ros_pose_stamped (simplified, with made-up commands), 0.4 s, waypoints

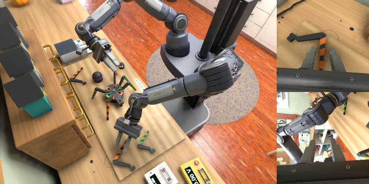R 568 -24 242, -22 91 -35, 30 -28 -91, 32. L 702 248 48, 64 37 -67, 51 -86 0, 30. Base. Camera 769 497 821, -31 -49 -82, -85 53 0
right_pose: {position: {x: 0.5679, y: -0.0244, z: 0.2419}, orientation: {x: -0.799, y: -0.188, z: 0.001, w: 0.571}}
right_gripper: {position: 0.0317}
left_pose: {position: {x: 0.7024, y: 0.2483, z: 0.0480}, orientation: {x: -0.882, y: -0.241, z: -0.390, w: 0.105}}
left_gripper: {position: 0.0303}
base: {forward: 0.0000, left: 0.0000, turn_left: 0.000}

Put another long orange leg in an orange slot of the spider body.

right_pose: {position: {x: 0.5679, y: -0.0242, z: 0.2419}, orientation: {x: -0.799, y: -0.189, z: 0.001, w: 0.571}}
left_pose: {position: {x: 0.7103, y: 0.2539, z: 0.0258}, orientation: {x: -0.881, y: -0.242, z: -0.393, w: 0.105}}
base: {forward: -0.0002, left: -0.0001, turn_left: 0.000}
